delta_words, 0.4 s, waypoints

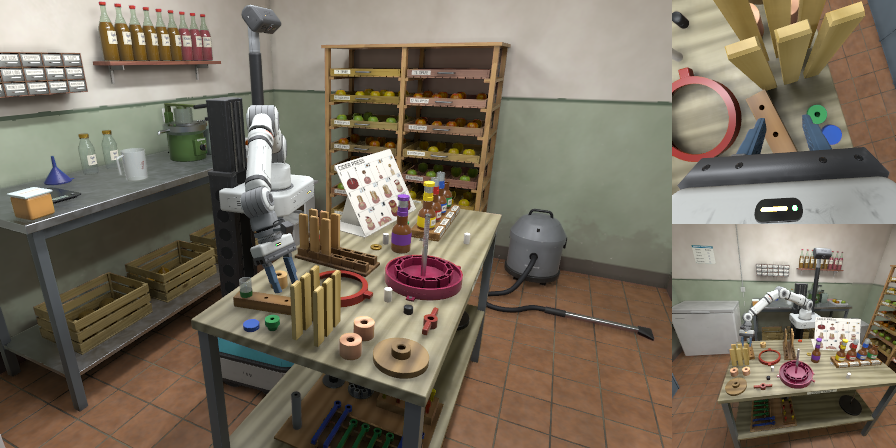R -132 547 1002, 31 92 -24, -62 0 -78, 52. Base. Camera 647, 0 35 93, 100 0 0

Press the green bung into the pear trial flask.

R left 38 down 29 near 50 tipnear 1 cw 3 B500500500
